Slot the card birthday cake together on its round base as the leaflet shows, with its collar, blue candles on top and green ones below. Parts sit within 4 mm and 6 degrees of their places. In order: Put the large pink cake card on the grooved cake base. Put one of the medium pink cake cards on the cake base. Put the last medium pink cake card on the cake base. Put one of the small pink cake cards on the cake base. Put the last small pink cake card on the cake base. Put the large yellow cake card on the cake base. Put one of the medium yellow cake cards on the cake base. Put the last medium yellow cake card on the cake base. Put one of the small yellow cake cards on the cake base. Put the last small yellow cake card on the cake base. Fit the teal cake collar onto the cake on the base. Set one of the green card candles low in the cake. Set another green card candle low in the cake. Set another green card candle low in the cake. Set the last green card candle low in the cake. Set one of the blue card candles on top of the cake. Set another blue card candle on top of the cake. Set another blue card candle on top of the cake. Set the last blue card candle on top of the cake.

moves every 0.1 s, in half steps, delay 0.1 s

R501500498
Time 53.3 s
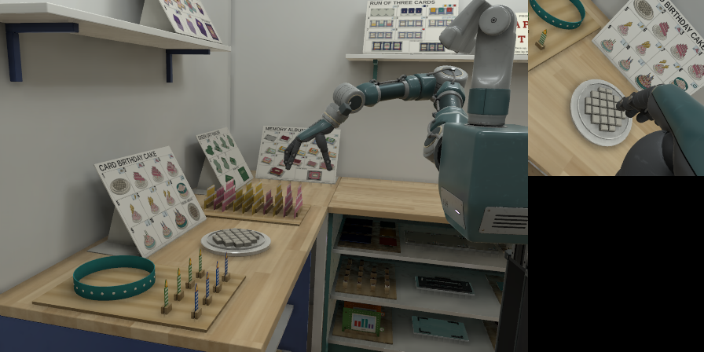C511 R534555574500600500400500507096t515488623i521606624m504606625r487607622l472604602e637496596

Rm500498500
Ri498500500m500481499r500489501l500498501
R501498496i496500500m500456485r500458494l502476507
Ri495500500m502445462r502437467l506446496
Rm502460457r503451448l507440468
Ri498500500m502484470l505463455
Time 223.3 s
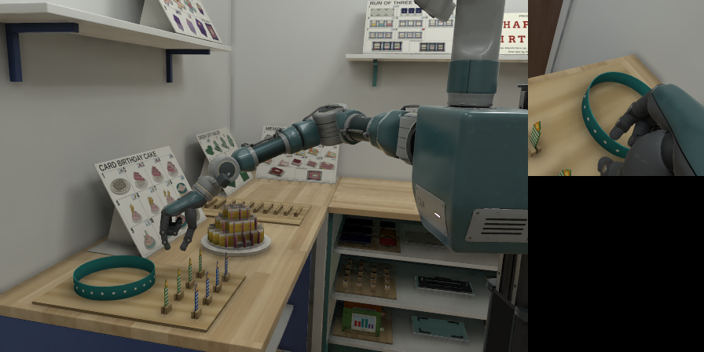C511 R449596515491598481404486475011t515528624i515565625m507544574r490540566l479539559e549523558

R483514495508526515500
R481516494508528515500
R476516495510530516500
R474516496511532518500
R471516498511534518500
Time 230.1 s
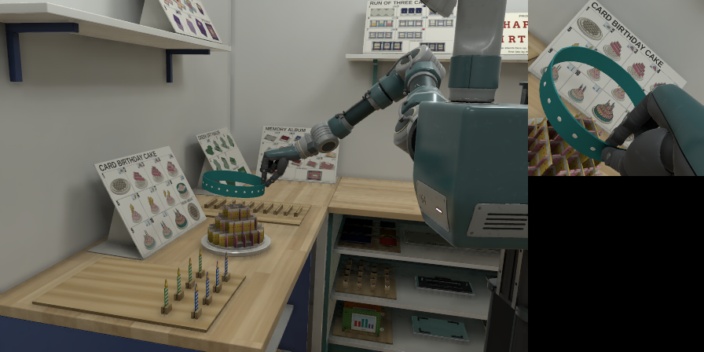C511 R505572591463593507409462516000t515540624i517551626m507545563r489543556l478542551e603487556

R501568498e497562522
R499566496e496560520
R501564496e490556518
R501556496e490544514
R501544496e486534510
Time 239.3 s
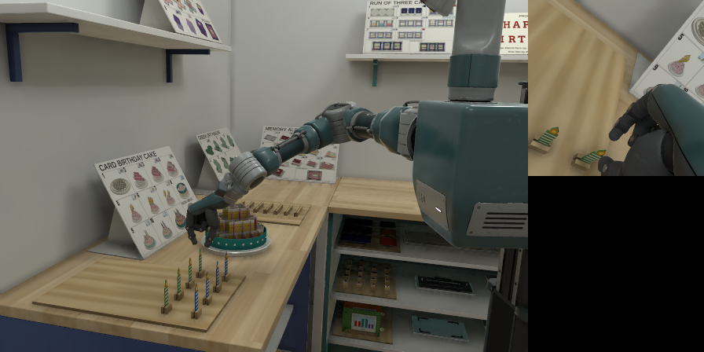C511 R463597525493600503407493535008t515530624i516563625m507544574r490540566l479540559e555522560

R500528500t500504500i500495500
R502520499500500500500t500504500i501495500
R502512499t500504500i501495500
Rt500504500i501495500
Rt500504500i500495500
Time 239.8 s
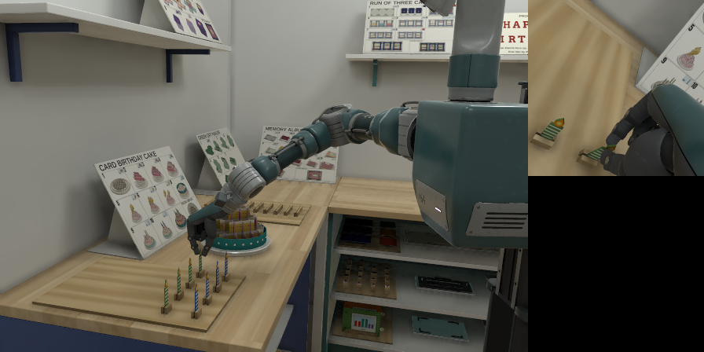C511 R463602526494600502406493535000t515537624i516555626m507544574r490540566l479540559e553524559

Rt500504500i500496500
Rt500501499i500498499
Rt500504498i501495498m500500499r500500499l500500499
R502496499m500500497r500500497l500500498
R502486499l500500497
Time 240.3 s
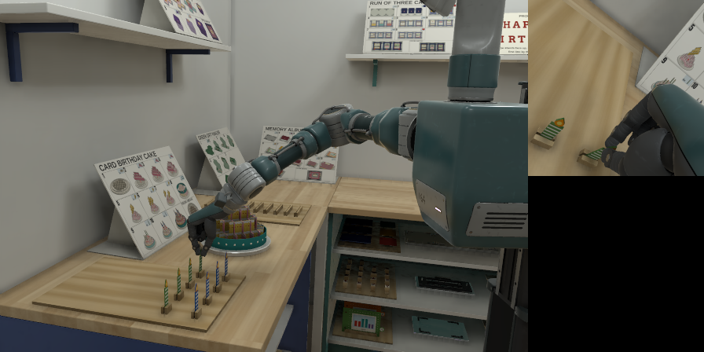C511 R463602526494600502406493535000t515539624i517552625m507544574r490540565l479540559e553524559

R502472499m500500497r500500497
R507450511500504500500m500500497r500501498
R514436529500512500500r500501498l501500499
R526438558500522500500
R534448581500530500500
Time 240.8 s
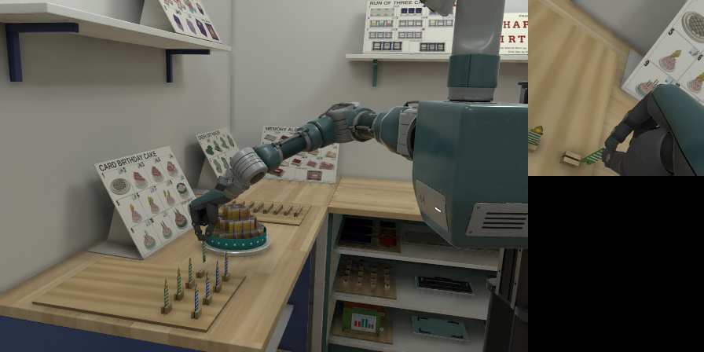C511 R465592530494600502408493540000t515539624i517552625m507544569r490541561l479540556e558522561

R539454593500534500500
R539454593500534500500
R539456593502534499500
R540456594502534499500
R540456594500534500500
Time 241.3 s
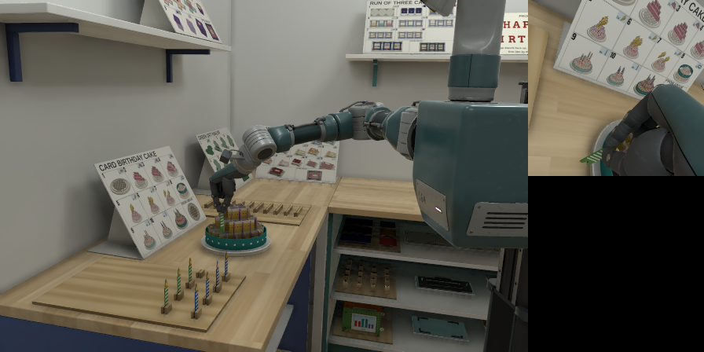C511 R475580554495600504424493565000t515539624i517552625m507544569r490541561l479540555e573521564

R540454594500534500500
R539456593502534501500
R539454593502534501500e527506500
R539454593502534501500e521508498
R539456593501534498500e515506498
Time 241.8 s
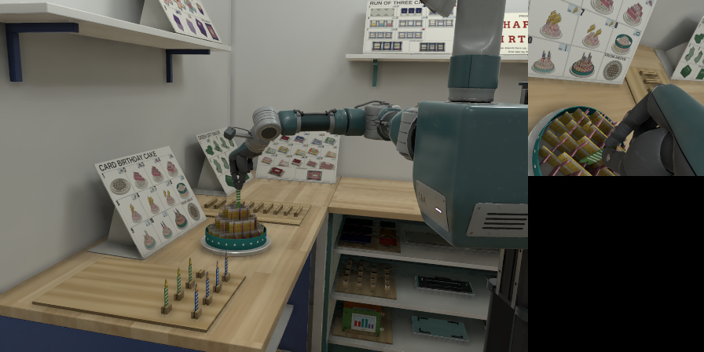C511 R485569579496600505447493585000t515539624i517552625m507544569r490541561l479540555e583521565

R539464593501534498500e509502499
R536480586500532500500e507500498
R526512558502522501500e505500497
R515544527502510501500e502502499
R505562506e501502498
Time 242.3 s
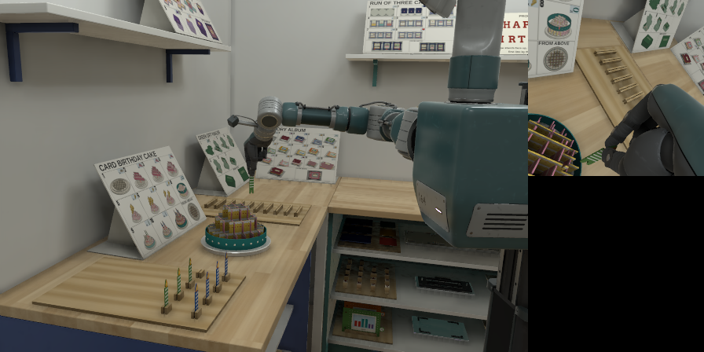C511 R493566599498600506470494595000t515539624i517552625m507544569r490541561l479540555e586522565

R502562499t502504499m500500499e496502499
R501550496e494502500
R503536497
R503518497500502500500
hold
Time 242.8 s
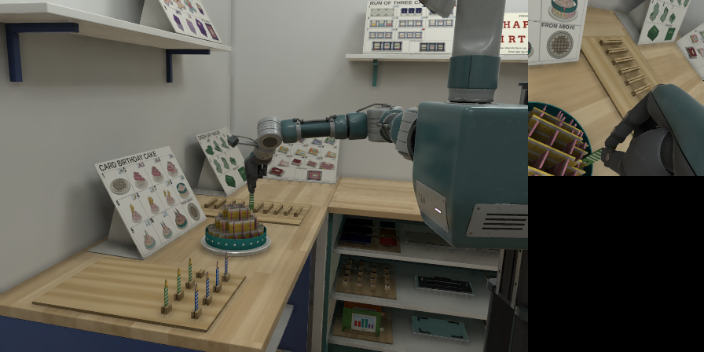C511 R493579599498600506470493595000t516539624i517552625m507544568r490541561l479540555e585523565

R501498498500500500500
hold
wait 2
R501500498502498501500
R499502498504498501500
R498504499506498502500
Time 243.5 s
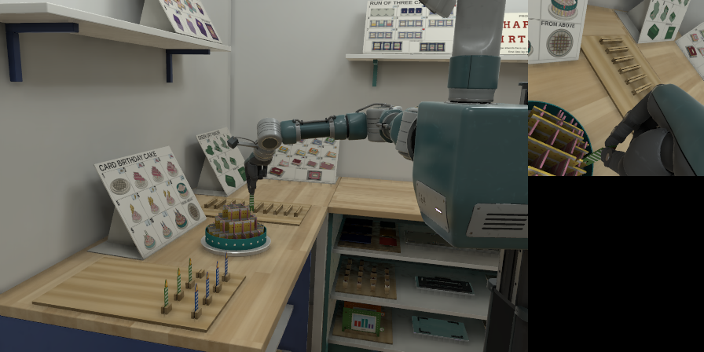C511 R493580599498600507470493595000t516539624i517552625m507544568r490541561l479540555e585523565

R498506499506496502500t500504499
R498508499
R501508498
R502508499
R502510499
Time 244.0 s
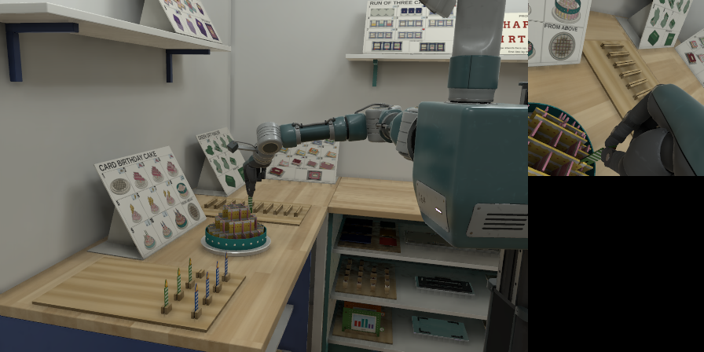C511 R492582600497599510468490594000t515539624i517552625m507544568r490541561l479540555e585523565

R502510499
R503510497
R503510497500502500500
R502510499
R501508498
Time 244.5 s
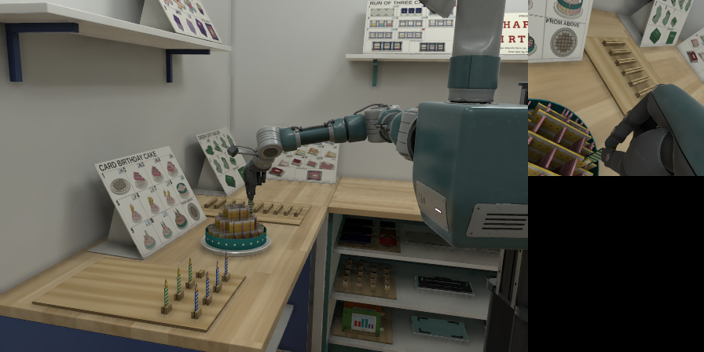C511 R492585600497599510468490594000t515539624i517552625m507544568r490541561l479540555e584523565

R502508499
R503508497
R502508499
hold
hold
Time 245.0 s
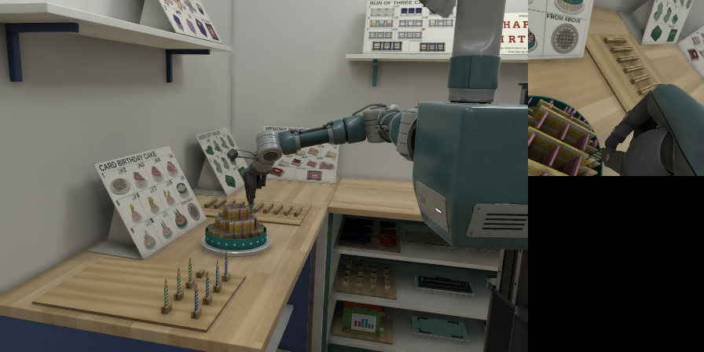C511 R492587600497599510469490594000t515539624i517552625m507544568r490541561l479540555e583523565

R502498499
hold
hold
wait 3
Rt500503499
Rt500501500i500498500
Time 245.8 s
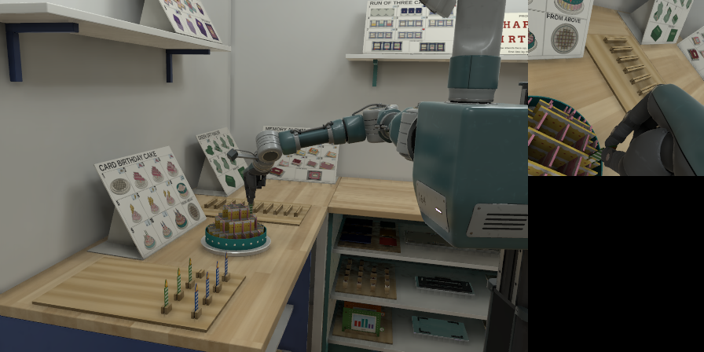C511 R492587600497600510469490594000t515539624i517552625m507544568r490541561l479540555e583523565

Rt500499500i500501500
Rt500499500i500501500
R501500496t500498500i500502499
Rt500498500i499505500
Rt500496500i499509500
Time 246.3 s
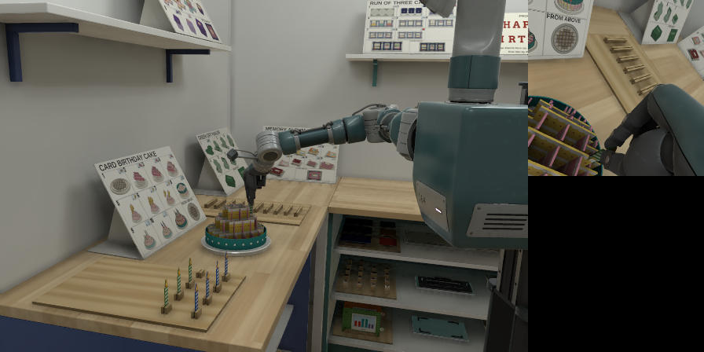C511 R492587600497600510469490594000t515536624i517551626m507544568r490541561l479540555e583523565

Rt500495500i498514500m500500503r500500502l500500502
Rt500497500i499507499m500500505
Rt501500500r500499503
R502496499t500501500i500499500r500500502l500500502
R502492499m499500502r500500502
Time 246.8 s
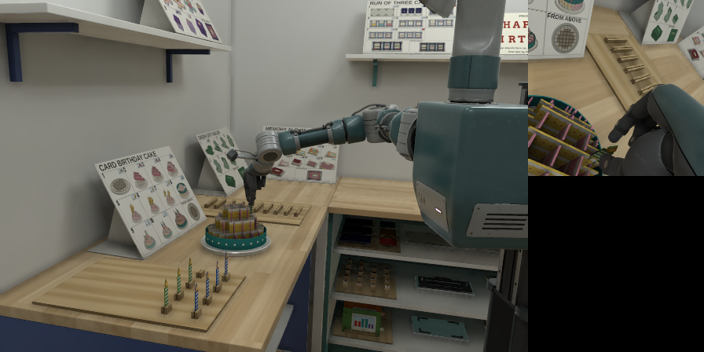C511 R492588600497600510469490594005t515532624i515562625m507544573r490540564l479540557e583523565

R502486499r500500502
R503474497l500500501
R503464497
R501466498
R502476499
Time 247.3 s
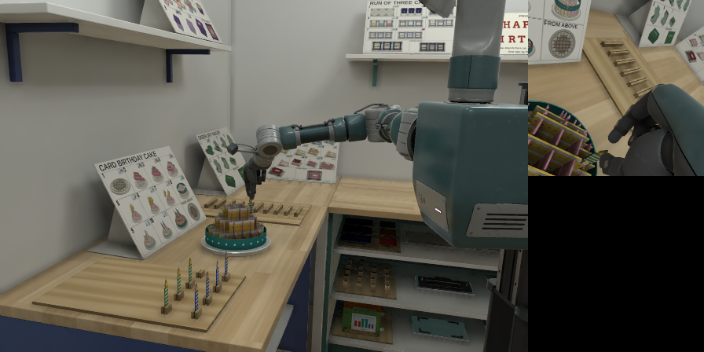C511 R492582600497600510469490595005t515533624i515561625m506544574r490540566l478539559e584523565

R501486498
hold
hold
hold
R500490492501498498500t500496500i500504500
R496484480501496498500
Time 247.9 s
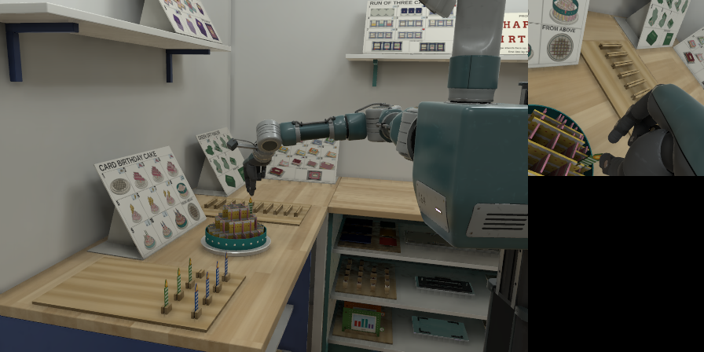C511 R492580600497600510469490594005t515533624i515561625m506544574r490540566l478539559e585523565

R487490454500488500500t500496500
R479502431500482500500
R472510412500476500500
R467514402500472500500
R466516400498470499500
